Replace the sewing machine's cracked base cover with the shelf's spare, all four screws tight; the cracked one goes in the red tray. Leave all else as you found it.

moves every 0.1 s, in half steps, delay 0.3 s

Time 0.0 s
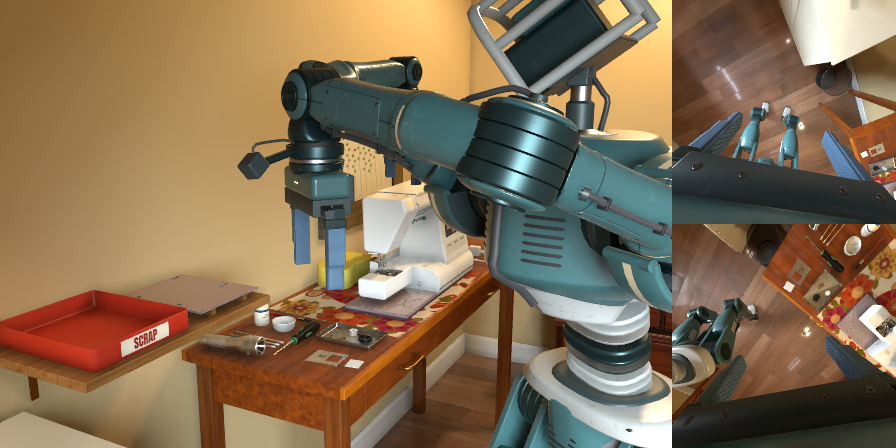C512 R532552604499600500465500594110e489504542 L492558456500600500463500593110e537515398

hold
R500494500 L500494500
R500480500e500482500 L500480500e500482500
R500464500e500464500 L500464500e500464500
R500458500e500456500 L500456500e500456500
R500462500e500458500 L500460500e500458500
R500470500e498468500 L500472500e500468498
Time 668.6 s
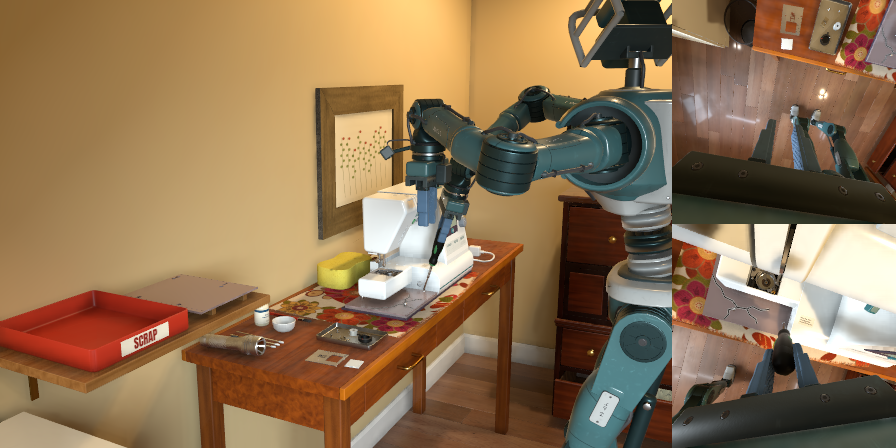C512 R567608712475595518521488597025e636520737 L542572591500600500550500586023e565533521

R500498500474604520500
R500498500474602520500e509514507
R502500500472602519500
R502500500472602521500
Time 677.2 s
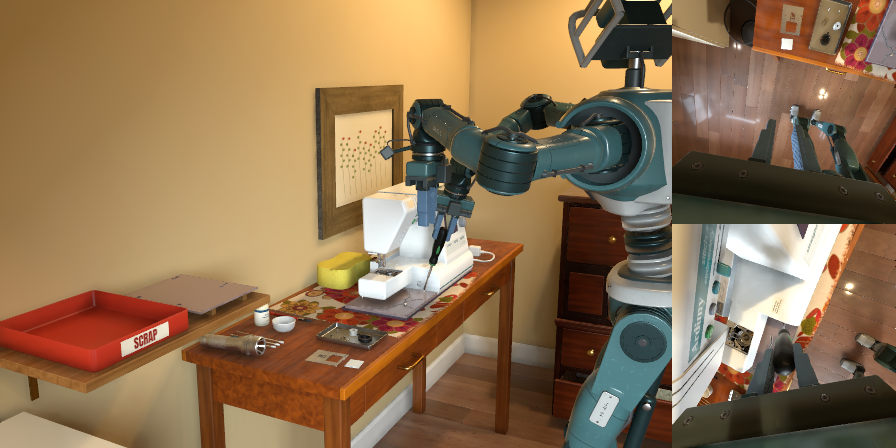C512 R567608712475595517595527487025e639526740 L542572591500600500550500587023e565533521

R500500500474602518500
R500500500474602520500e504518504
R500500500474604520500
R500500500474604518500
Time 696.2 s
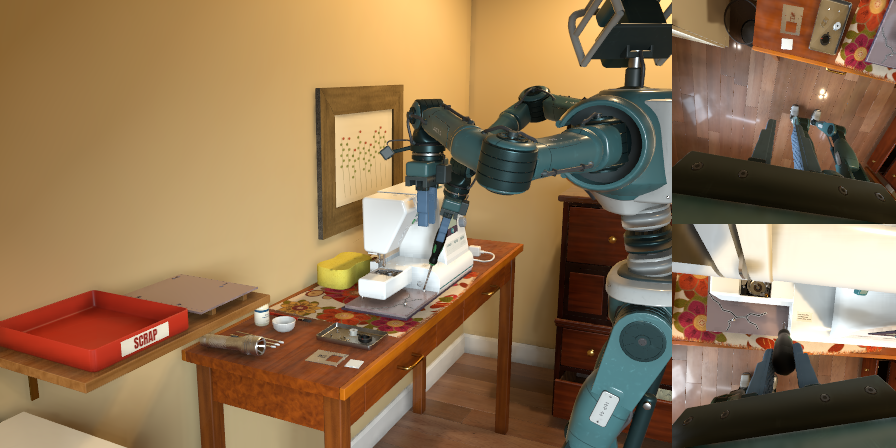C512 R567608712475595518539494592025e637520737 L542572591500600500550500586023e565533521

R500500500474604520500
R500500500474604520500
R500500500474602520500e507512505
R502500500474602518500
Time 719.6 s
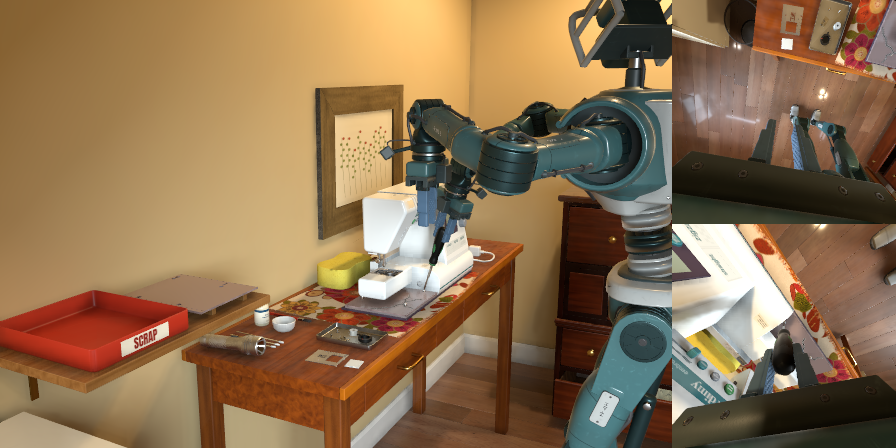C512 R568608712475595518571531437025e640529740 L543572591500600500550500586023e565533521

R498504500526396482500
R498504500526396482500
R498504500526396482500e491480493
R498504500526396482500
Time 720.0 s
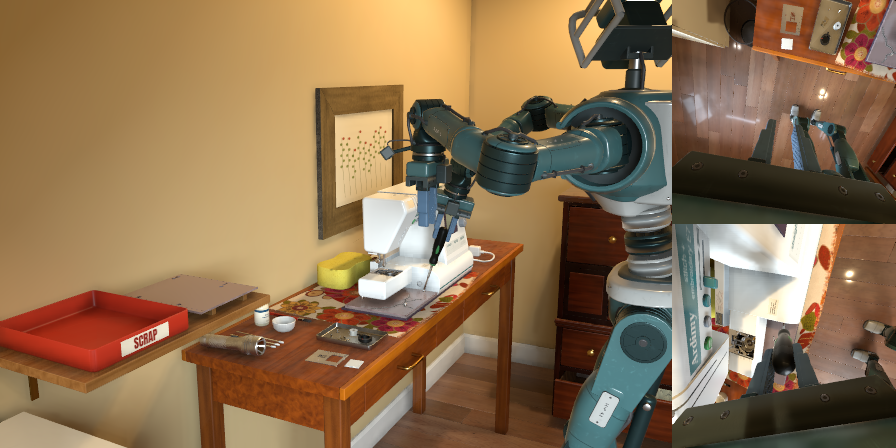C512 R567608712475595517597523512025e638524739 L543572591500600500550500586023e565533521

R498504500526396480500
R498504500526396482500
R498504500526396482500
R498504500526396482500
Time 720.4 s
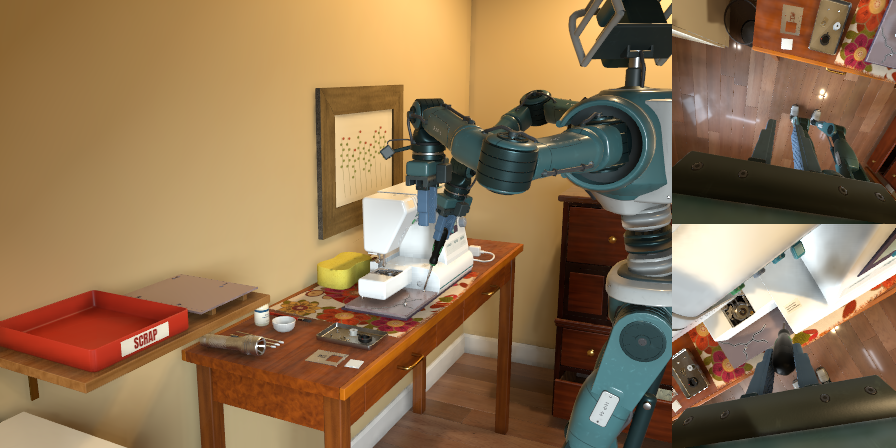C512 R567608712475595517561502579025e637520737 L543572591500600500550500586023e565533521

R498504500526396482500e489484489
R498504500524404482500
R498500500515440489500
R500496502504486498500
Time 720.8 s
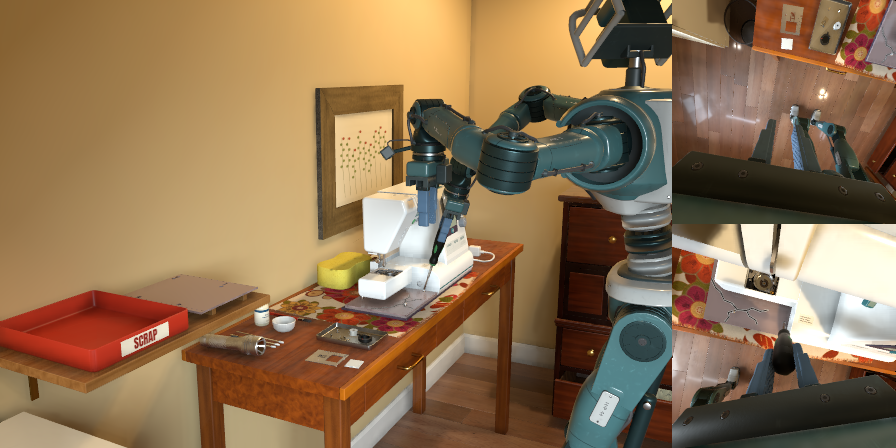C512 R567608712475595517487479597025e635517736 L543572591500600500550500586023e565533521

R500496502491540509500
R500496500479582516500
R500500500474598518500
R500500500474602520500e505512506
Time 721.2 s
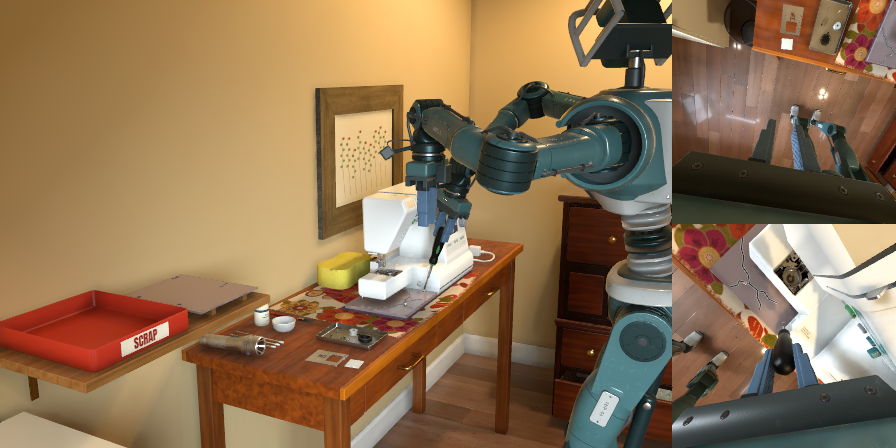C512 R567608712475595517458473587025e635516736 L542572591500600500550500586023e565533521

R500500502474602520500
R500498500474602518500
R500500500472602519500
R500500500474604520500e507510505
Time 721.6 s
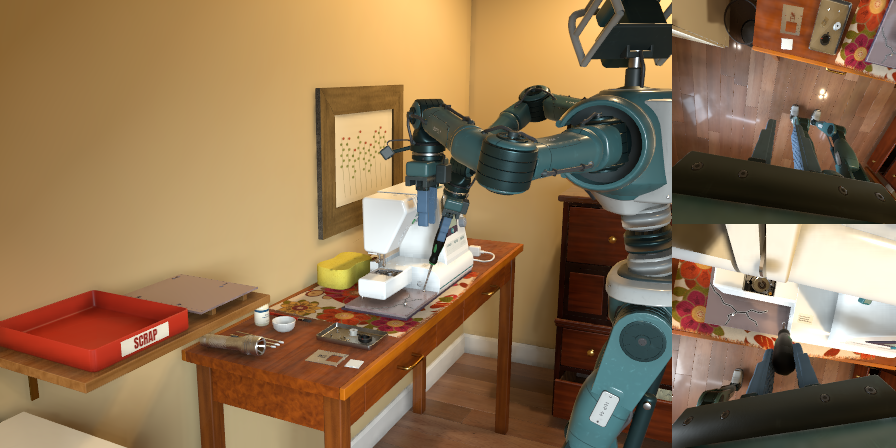C512 R567608712475595518530490595025e637519737 L542572591500600500550500586023e565533521

R502500500474604520500
R500498498474602518500
R502500500474602518500
R502500500474602518500
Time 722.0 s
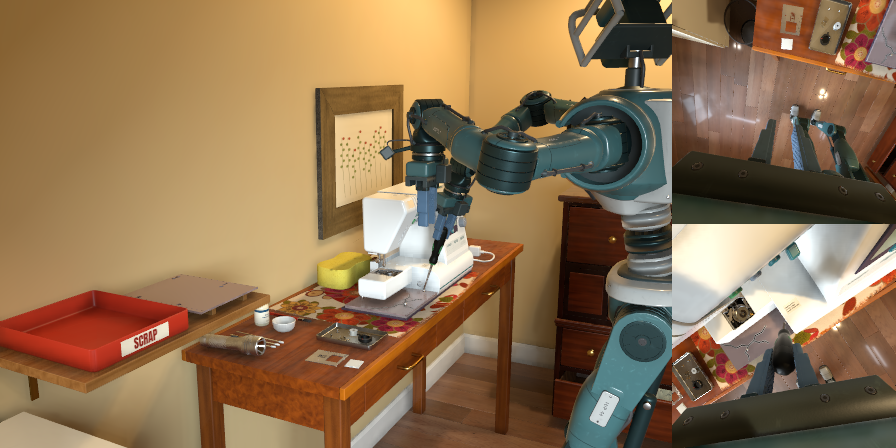C512 R567608712475595518588515546025e638523739 L542572591500600500550500586023e565533521

R500500500474602520500e507514505
R500500500474602520500
R500500500474604518500
R500500498474604518500
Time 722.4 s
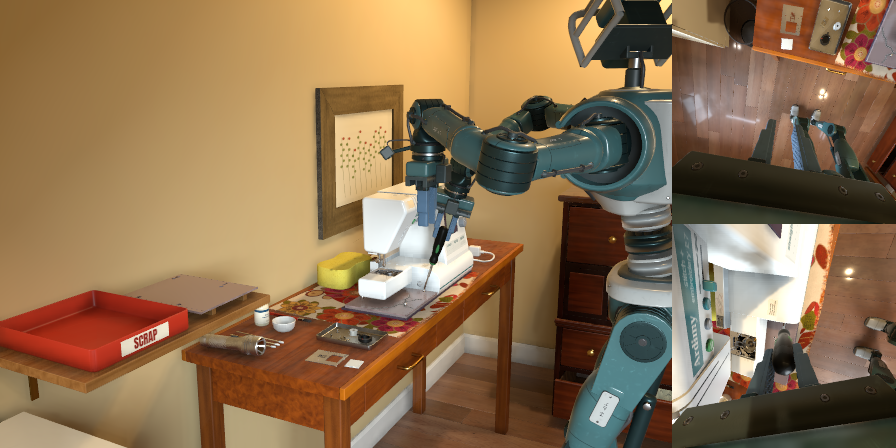C512 R568608712475595517590529468025e639527740 L542572591500600500550500586023e565533521

R500500500474602520500e504518504
R502500500474602520500
R502500500474602518500
R500500498474602518500e506516503
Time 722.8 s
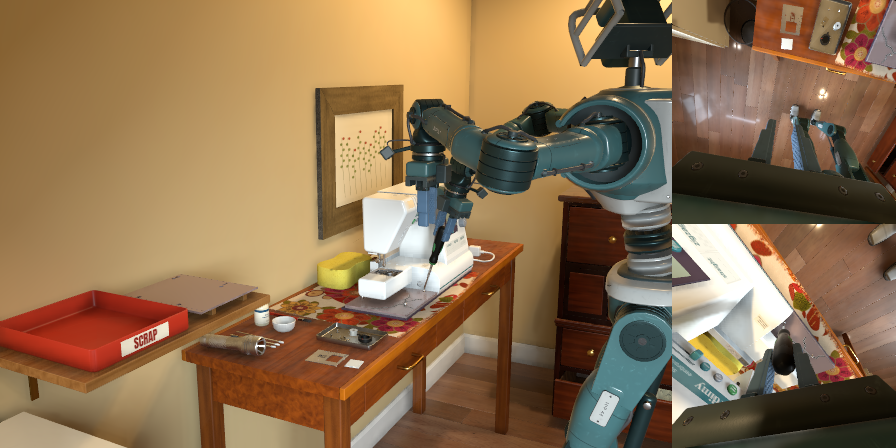C512 R567608712475595518536526410025e641531741 L542572591500600500550500586023e565533521

R500500498474604518500
R500498498474604520500
R500500500474602520500
R500500500474602518500e506518501
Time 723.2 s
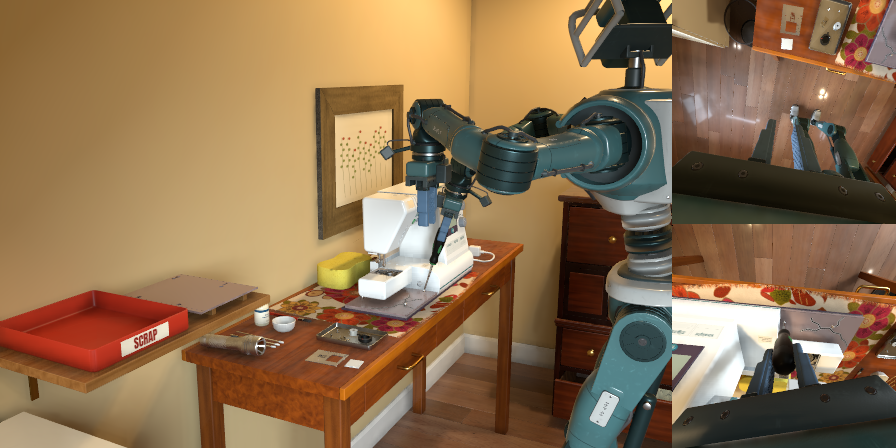C512 R568608712475595517460506409025e642535741 L542572591500600500550500586023e565533521

R498500500474604518500
R498500498474602518500
R500500500474602518500e504518500
R500500500476596518500
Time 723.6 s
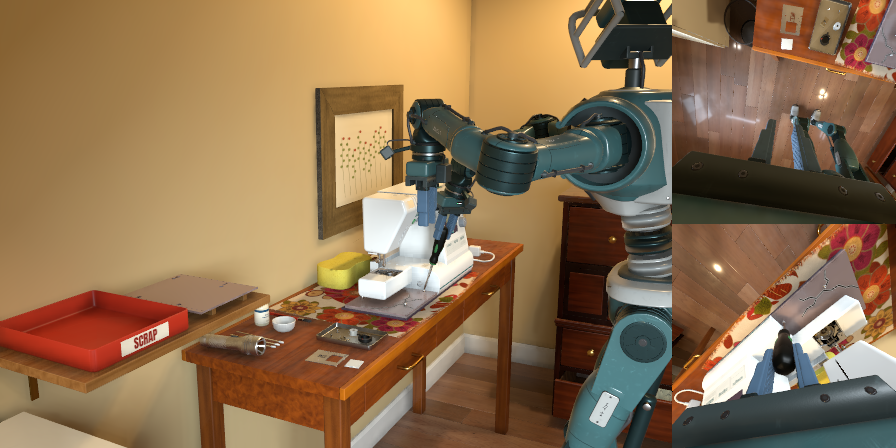C512 R568607712475595518408483464025e643540742 L542572591500600500550500586023e565533521

R500504500485560511500
R498506500494522505500
hold
hold
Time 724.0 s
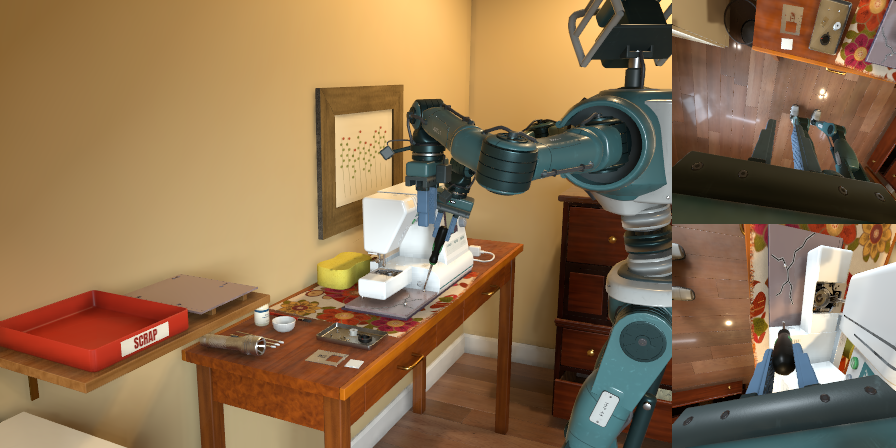C512 R567608712475595518409470531025e644543741 L542572591500600500550500586023e565533521

R500504500
hold
R500504500502492498500
R500504500509456491500
R500504500521418484500
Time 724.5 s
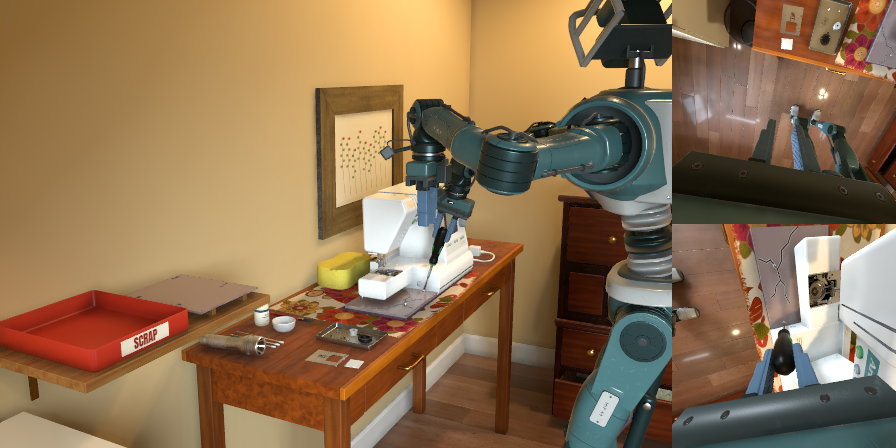C512 R567608712475595518414470540025e644544741 L542572591500600500550500586023e565533521

R500504500524400482500e494476501
R500504500526394480500
R500504500526394480500
R500504502526396482500
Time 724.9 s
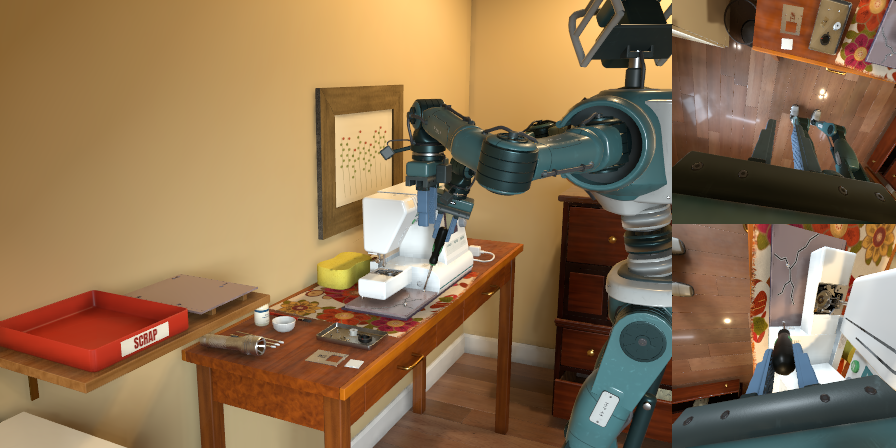C512 R567608712475595518403475499025e643541741 L543572591500600500550500586023e565533521

R500504502526396482500e494476499
R500504502526396482500
R500504502526396480500
R500504500526396480500
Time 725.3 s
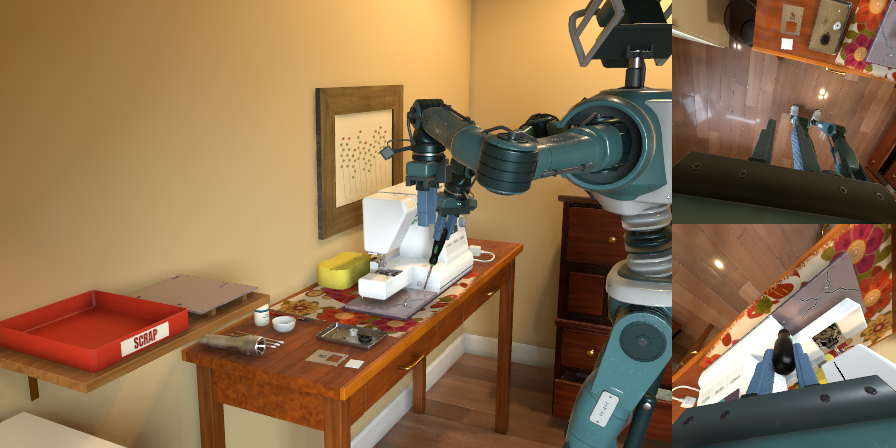C512 R567608712475595518425492435025e642538741 L543572591500600500550500586023e565533521

R500504500526396482500
R500504502526396482500e494476497 Le500500498
R498504502526396480500
R498504500526396480500
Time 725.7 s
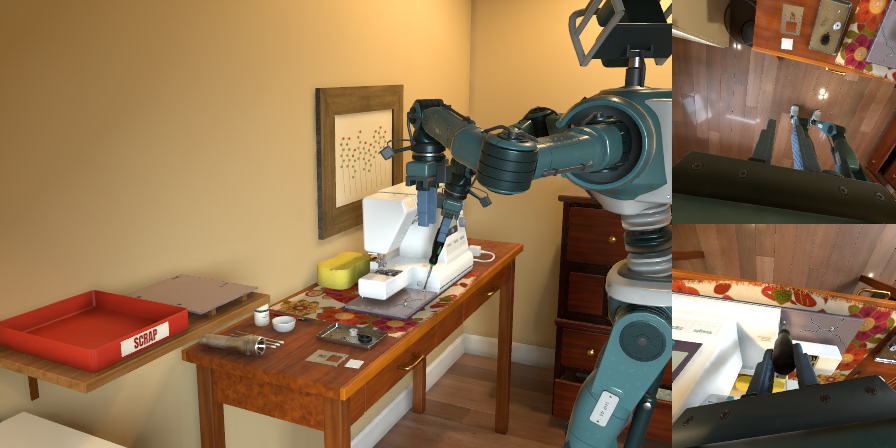C512 R568608712475595518502519402025e641532741 L543572591500600500550500586023e565532521

R498504500526396482500
R500504502526396482500
R498504502526398482500e493480495
R498504500526398482500
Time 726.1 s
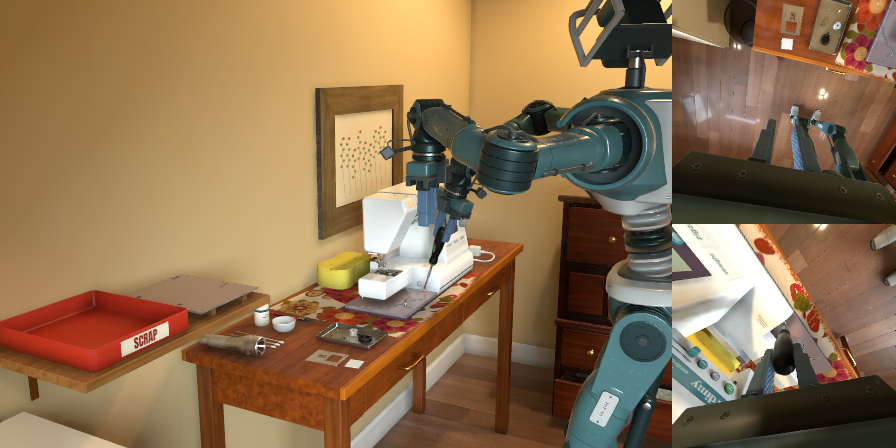C512 R567608712475595518572530438025e639528740 L542572591500600500550500587023e565532521

R498504500526396480500
R498504500526396480500
R498504500526396482500e493478493
R498504500526396482500
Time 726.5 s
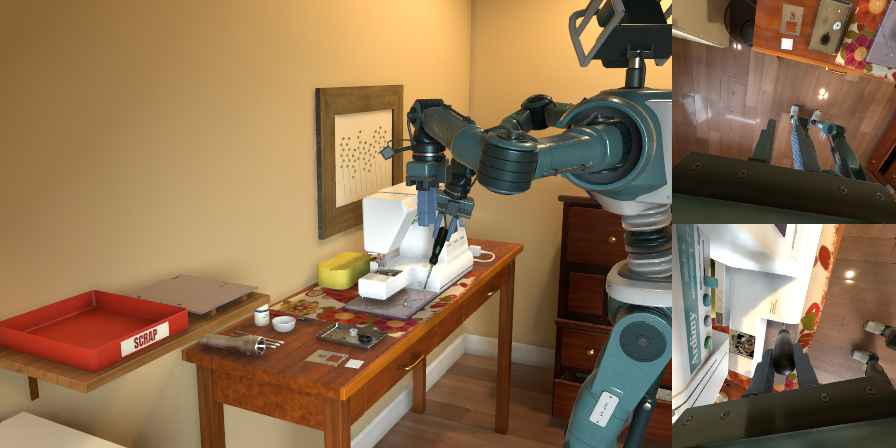C512 R567608712475595518596523512025e638524739 L543572591500600500550500586023e565533521

R498504500526396482500
R498504500526398482500
R498504500526398482500
R498504500526396482500
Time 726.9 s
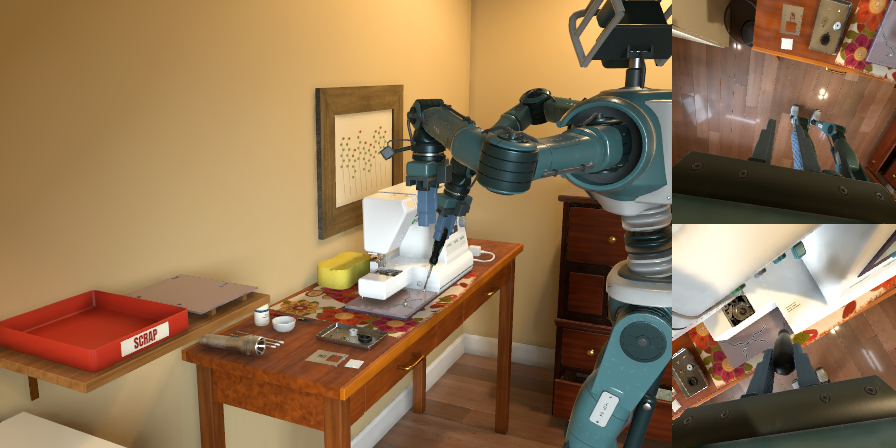C512 R567608712475595518568504573025e637520737 L543572591500600500550500586023e565533521

R498504502526396482500e491484491
R498504502524404482500
R498500500515440489500
R500496500504486498500
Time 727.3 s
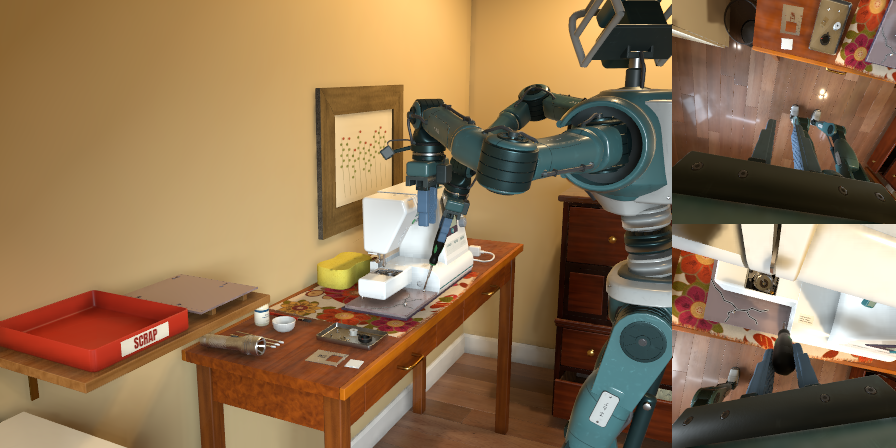C512 R567608712475595517497481598025e636518736 L543572591500600500550500586023e565533521

R500496500491540509500
R498496500479582516500
R500498500474598518500e511534515
R500500502474602518500
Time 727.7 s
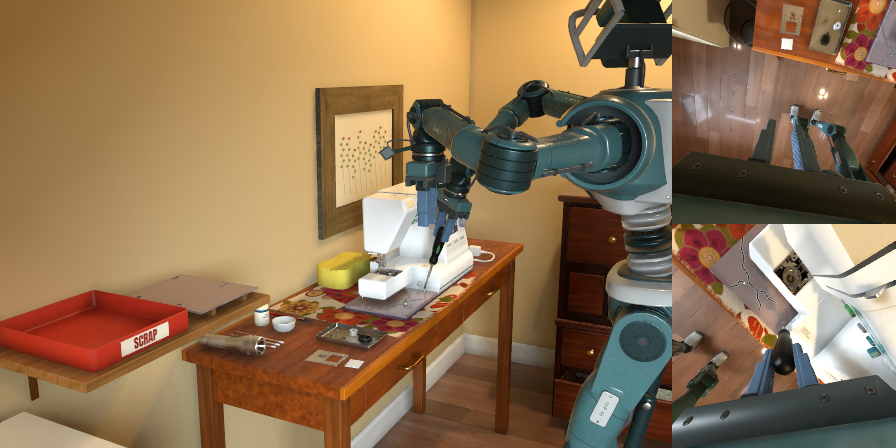C512 R567608712475595517454473584025e635515735 L542572591500600500550500586023e565532521

R500502502474602518500
R500500500474602520500
R502500500474604520500
R502498500474602520500
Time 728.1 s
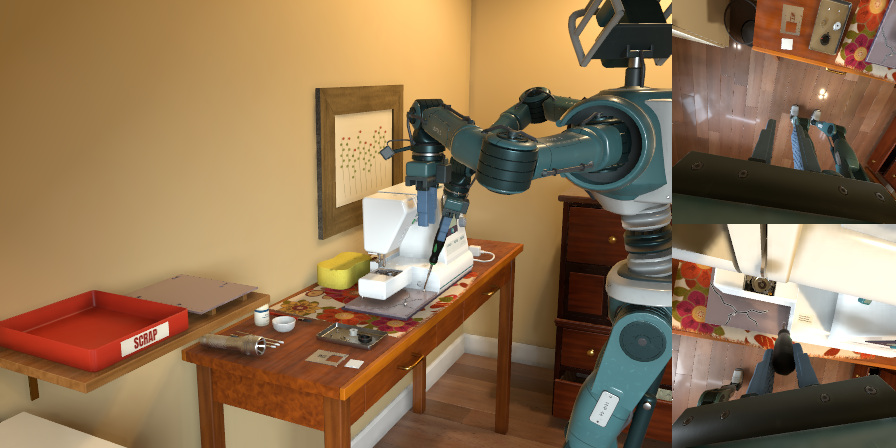C512 R567608712475595517521488597025e637520738 L542572591500600500550500586023e565532521

R500500500474602518500e507514505
R500500500474602518500
R500500498474602520500
R502500500474604520500
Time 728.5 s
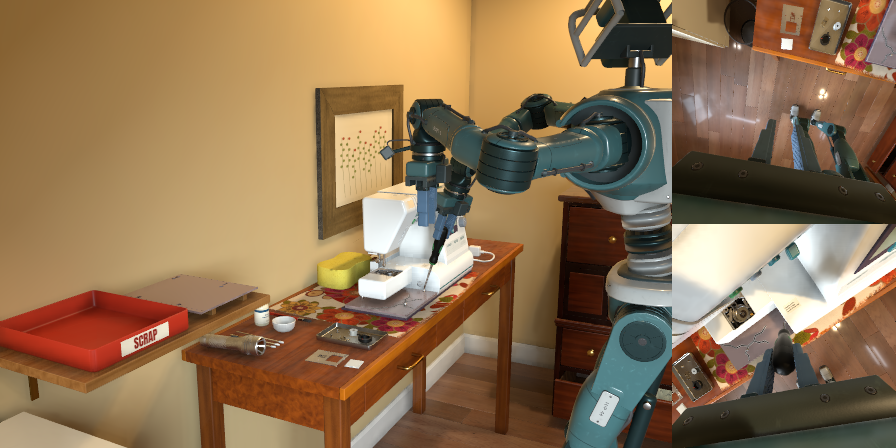C512 R567607712475595518583512555025e639525739 L542572591500600500550500586023e565532521

R502500500472604519500e502516502
R500500500472602519500
R500500500474602520500
R500500500474602520500
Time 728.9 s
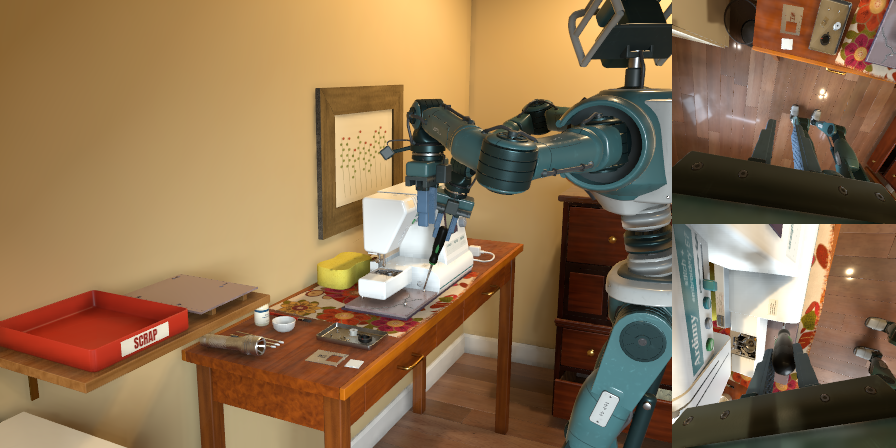C512 R568608712475595518590530468025e640529741 L542572591500600500550500587023e565532521

R500498498474602518500
R502500498474604518500e504516502
R500500500474604518500
R500500500474602518500
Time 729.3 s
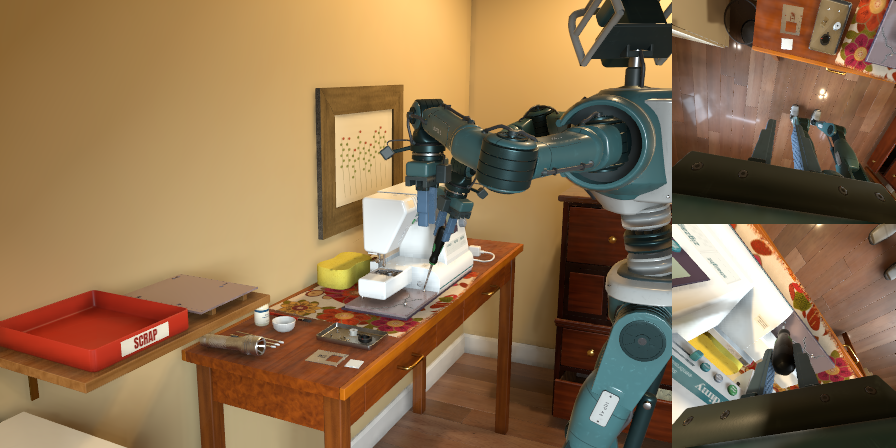C512 R568607712474595517537526411025e642534741 L542572591500600500550500586023e565532521

R500500500474602518500
R500500500474602518500e506518501
R500500498474604518500
R500500498474604518500
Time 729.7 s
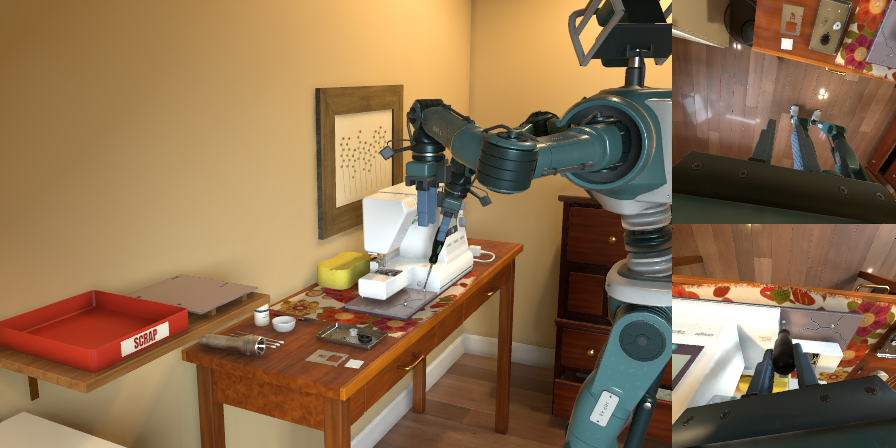C512 R568608712475595517460506409025e643539742 L542572591500600500550500586023e565532521

R500500498474602518500
R500500500474602518500e504518500
R500500500474602518500
R500500500478596518500
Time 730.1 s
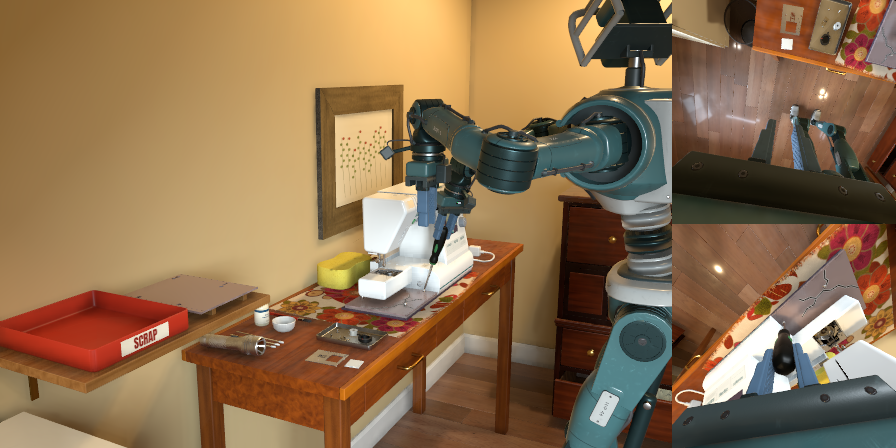C512 R567607712475595517408482464025e644544741 L542572591500600500550500587023e565532521

R498504500485560511500
R498506500494522505500
hold
hold
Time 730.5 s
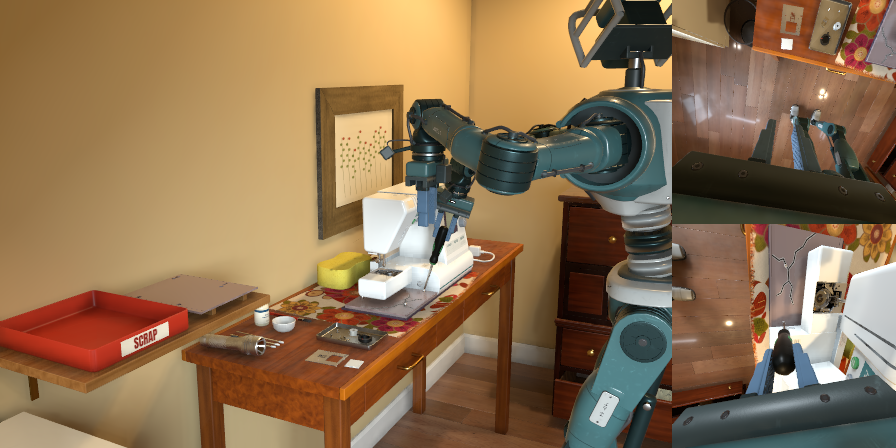C512 R568608712475595518409470530025e645547741 L542572591500600500550500586023e565533521

R500504500511456491500
R500504500521412484500
R500504500526398482500e494472503
R500504500526396482500
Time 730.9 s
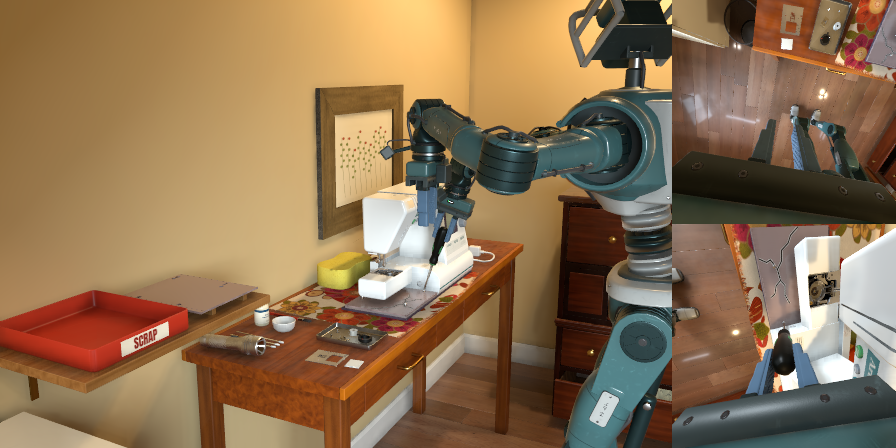C512 R567608712475595518412470536025e644547741 L542572591500600500550500586023e565533521

R500504500526394480500
R500504500526396480500
R500504500526396482500
R500504502526396482500e496476500
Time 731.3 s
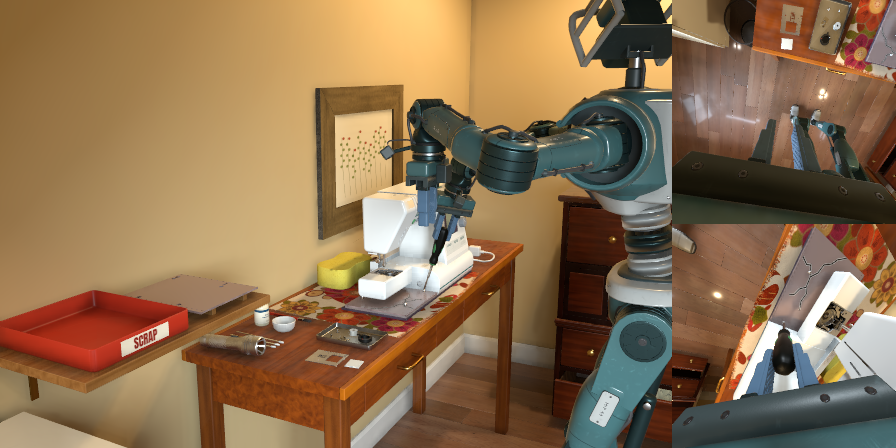C512 R567608712475595518407481470025e644543741 L543572591500600500550500586023e565532521

R500504502526396480500
R498504502526396480500
R500504500526396482500
R500504502526396482500e492476497
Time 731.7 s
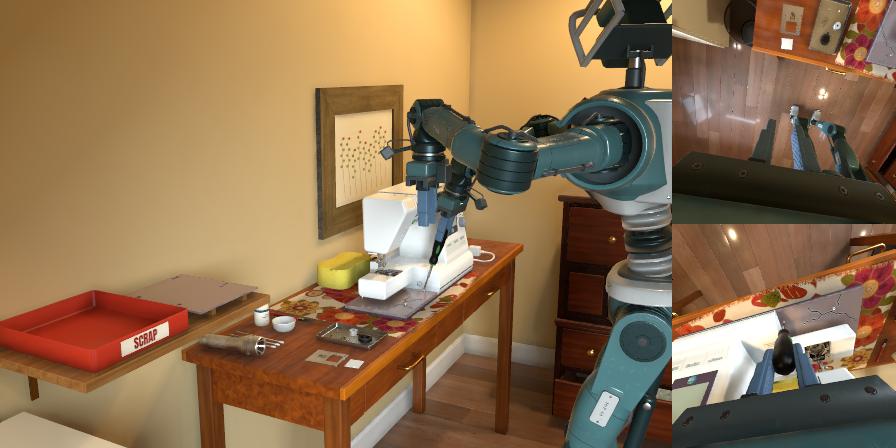C512 R568608712475595518464508407025e642537741 L543572591500600500550500587023e565532521

R498504502526396482500
R498504500526398480500
R498504500526398480500
R498504502526396482500
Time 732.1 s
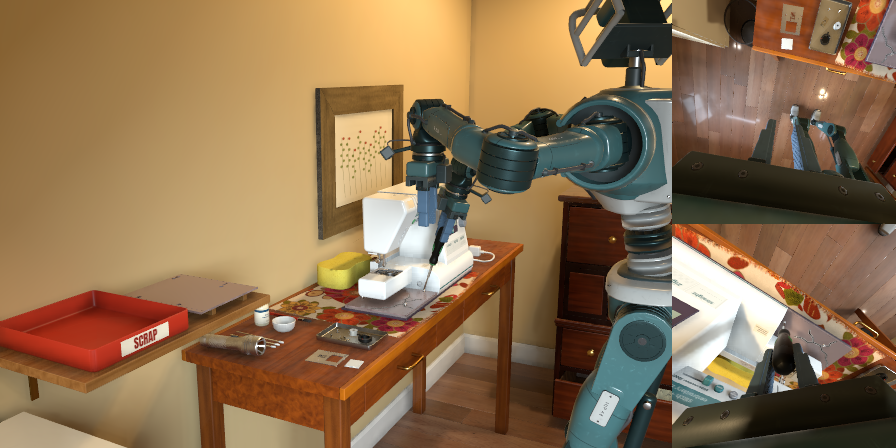C512 R568608712475595518541527413025e641532741 L543572591500600500550500586023e565532521

R500504502526396482500
R498504502526396482500e493476495
R498504502526396480500
R498504500526398482500
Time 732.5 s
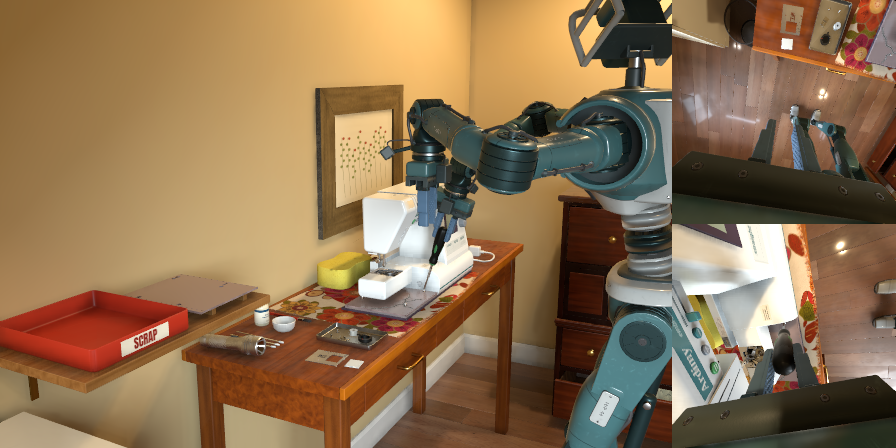C512 R568608712475595518592529473025e640528740 L543572591500600500550500587023e565532521

R498504500526398482500
R498504500526396482500
R498504500526396482500e491482493
R498504500526398482500
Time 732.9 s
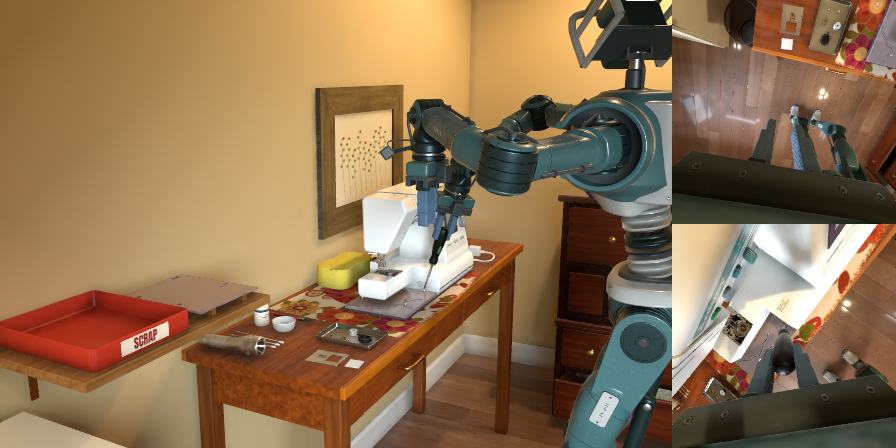C512 R567608712475595518586513550025e638524739 L542572591500600500550500586023e565533521

R498504500526398482500
R498504500526396482500
R498504500526396482500
R498504500524404482500
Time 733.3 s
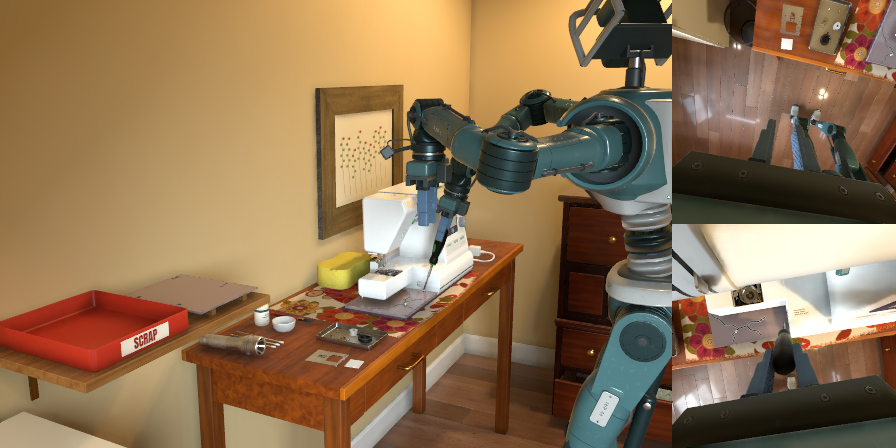C512 R567608712475595518535492593025e637521738 L543572591500600500550500586023e565532521

R498500500515440489500e493486493
R498496502504486498500
R500496502489540509500
R500496500479582516500
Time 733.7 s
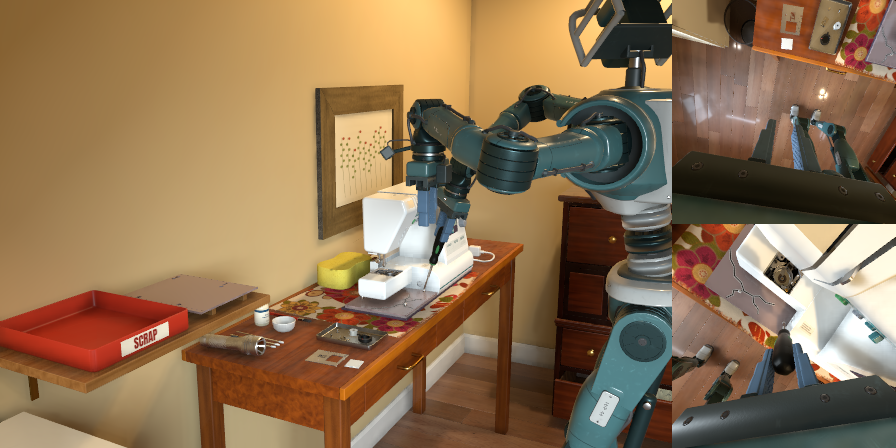C512 R567608712475595517455473585025e635517736 L543572591500600500550500586023e565532521

R500498500476600518500
R500500500474602520500
R500500500474602520500e507510505
R500500500474602518500
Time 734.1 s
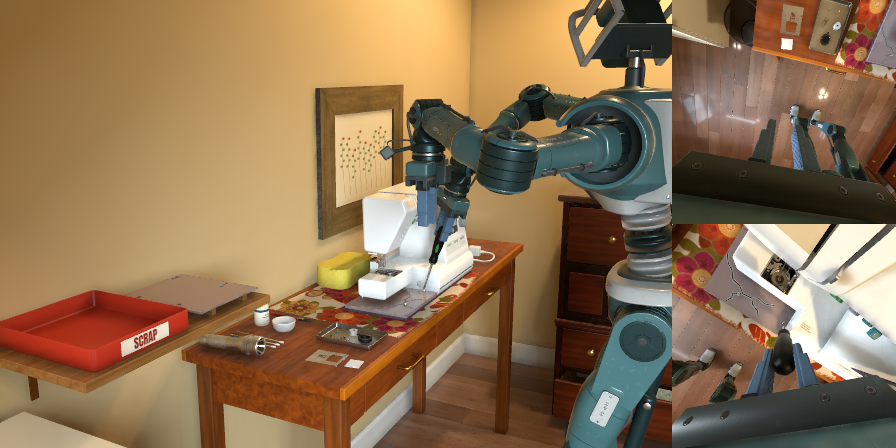C512 R567607712475595517482478596025e636518737 L542572591500600500550500586023e565532521

R500500500474602518500
R500500500472602521500
R502500500474602520500
R502500500474604518500
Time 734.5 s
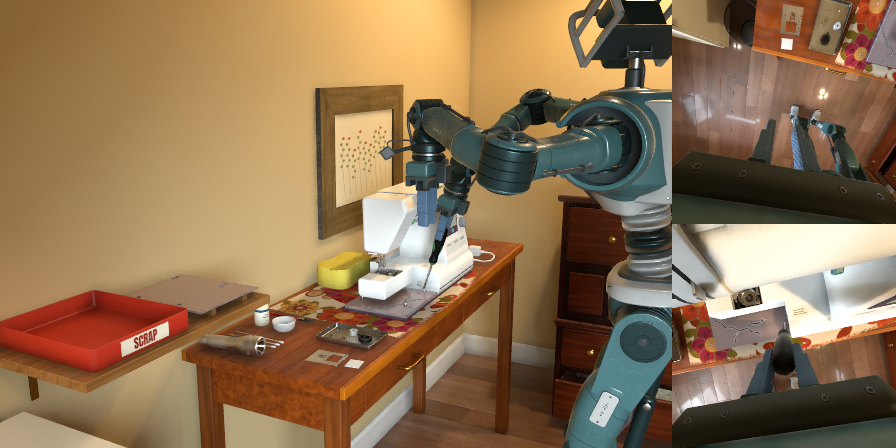C512 R567607712475595518564503577025e638522738 L542572591500600500550500586023e565533521

R500498500474604518500e507512505
R500500500474602520500
R500500500474602520500
R502500500474602518500
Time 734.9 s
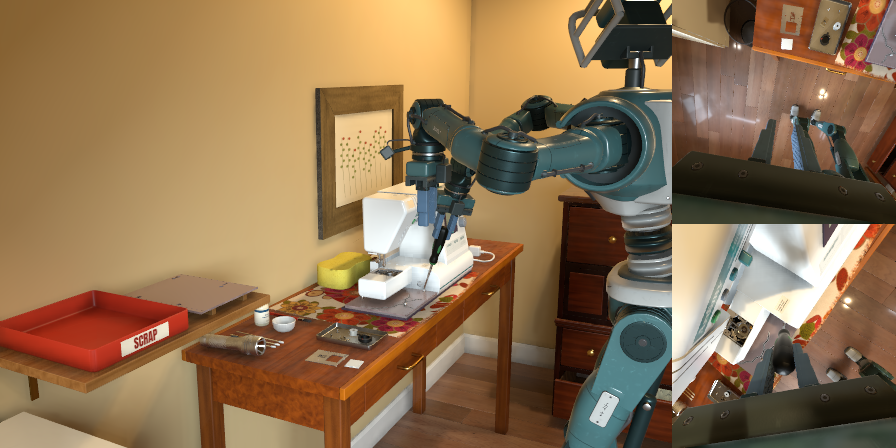C512 R567607712475595517597524508025e639526740 L542572591500600500550500587023e565533521

R502500500474602518500e502514502
R500500498474604520500
R500500498474604520500
R502500500474602518500
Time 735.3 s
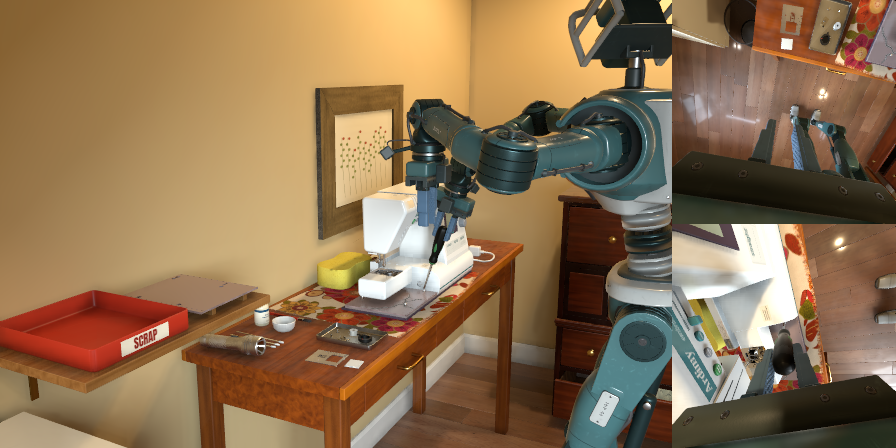C512 R568607712475595518576531442025e640530741 L542572591500600500550500586023e565532521

R500500500474602518500
R500500500474602520500e504514502
R500500500474602520500
R500498498474604518500
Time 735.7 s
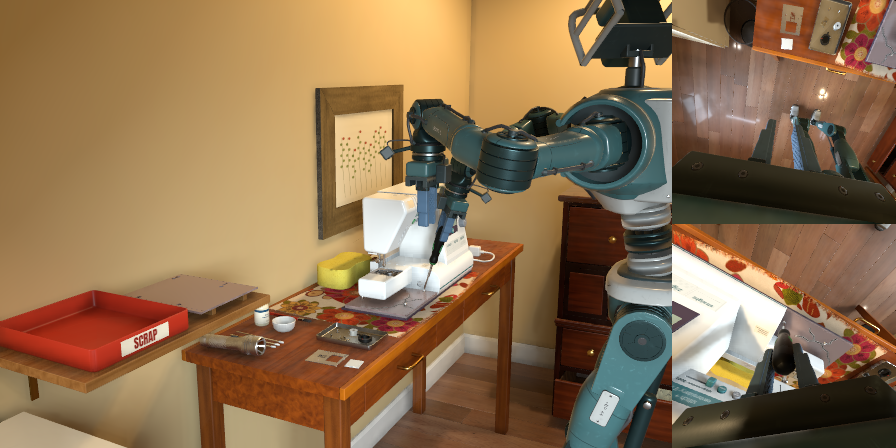C512 R568607712475595518508520402025e642534741 L542572591500600500550500586023e565532521

R500500498474604518500
R500500500474602520500
R500500500474602520500e504518500
R500500500474602518500
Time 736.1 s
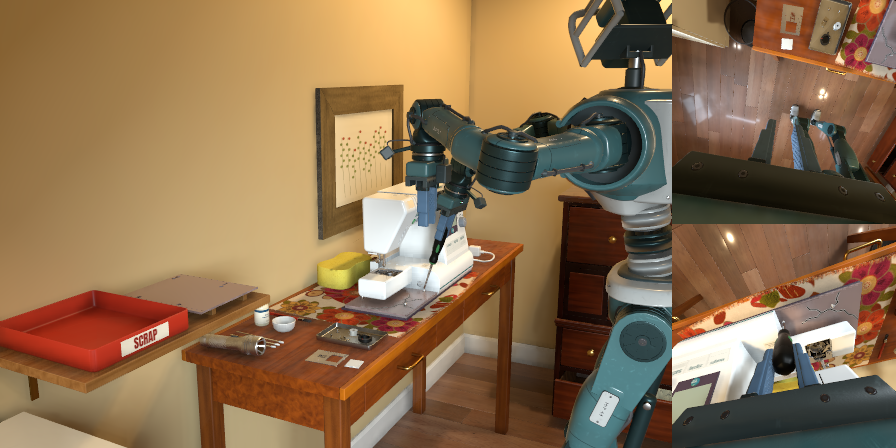C512 R568607712475595518435497424025e643538742 L542572591500600500550500587023e565532521

R500500498474602518500
R500500500476596518500
R498504500485560511500
R498506500494522505500
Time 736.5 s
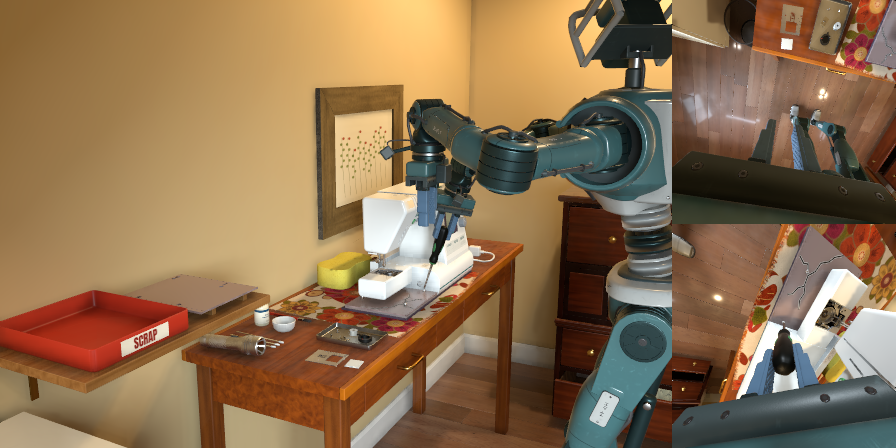C512 R568607712475595518403474503025e644544741 L542572591500600500550500586023e565533521

R498504500498504500500
hold
hold
R500504500511456493500e498486502
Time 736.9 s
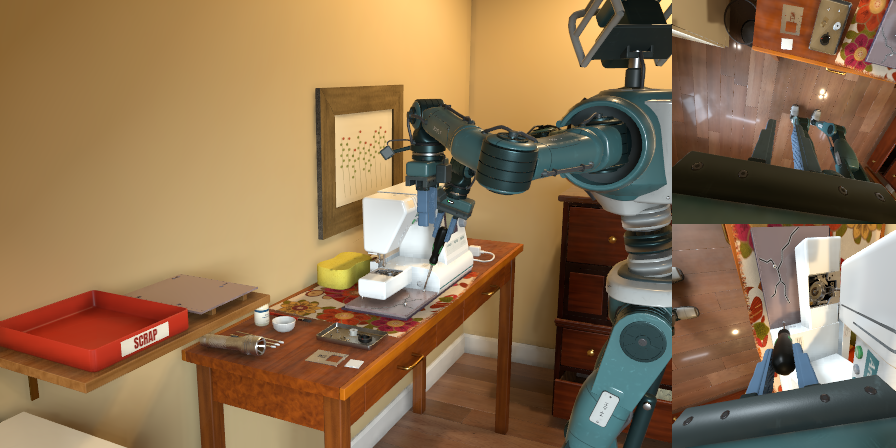C512 R567608712475595518413470540025e644547741 L542572591500600500550500586023e565533521

R500504500523412484500
R500504500526396482500
R500504500526396482500
R500504502526396480500e494474501
